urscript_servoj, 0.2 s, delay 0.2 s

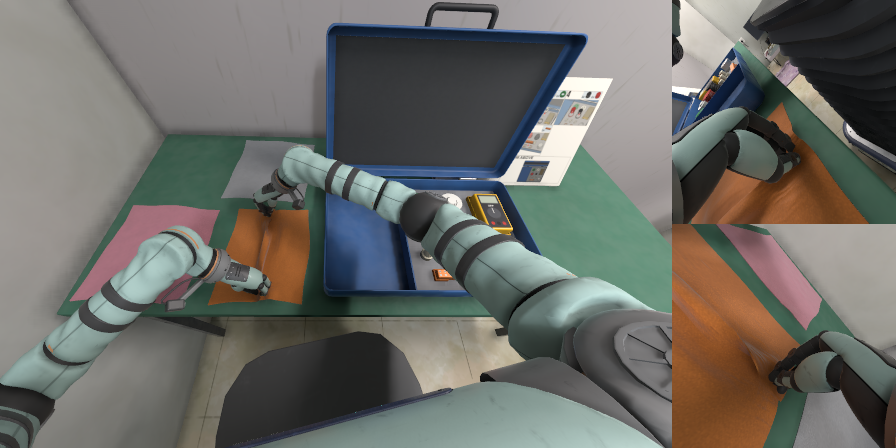R joints 67 15 -53 62 92 -66 -14, 545 78 794, 0 2 -100, 20 98 2, 0, tips 12 45 103, 19 44 105, 4 40 104. L joints 26 44 -33 123 103 -95 -18, 328 118 794, 0 0 -100, 20 98 0, 0, tips 17 -37 102, 19 -49 105, 5 -43 106. Torso joints 216. Base. Head -12 49. Camera 149 -15 1324, 52 -13 -85, -20 -98 3
servoj([1.1704, 0.2608, -0.9176, 1.0848, 1.5984, -1.1559, -0.2530]) # right
rq_move(255) # right
set_thumb([0.012, 0.045, 0.103]) # right
set_index([0.019, 0.044, 0.105]) # right
set_middle([0.004, 0.040, 0.104]) # right
servoj([0.4488, 0.7626, -0.5692, 2.1419, 1.7919, -1.6559, -0.3135]) # left
rq_move(255) # left
set_thumb([0.017, -0.037, 0.102]) # left
set_index([0.019, -0.049, 0.105]) # left
set_middle([0.005, -0.043, 0.106]) # left
set_torso([0.216])
set_base([0.000, 0.000, 0.0000])
set_head([-0.2017, 0.8511])

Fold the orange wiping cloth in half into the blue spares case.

servoj([1.1717, 0.2565, -0.9260, 1.0765, 1.5866, -1.1558, -0.2507]) # right
rq_move(125) # right
set_thumb([0.013, 0.010, 0.105]) # right
set_index([0.018, 0.069, 0.106]) # right
set_middle([0.002, 0.069, 0.106]) # right
servoj([0.4486, 0.7613, -0.5690, 2.1363, 1.7928, -1.6559, -0.3183]) # left
set_thumb([0.016, -0.057, 0.092]) # left
set_index([0.017, -0.033, 0.098]) # left
set_middle([0.004, -0.031, 0.100]) # left
set_base([0.000, 0.000, 0.0001])
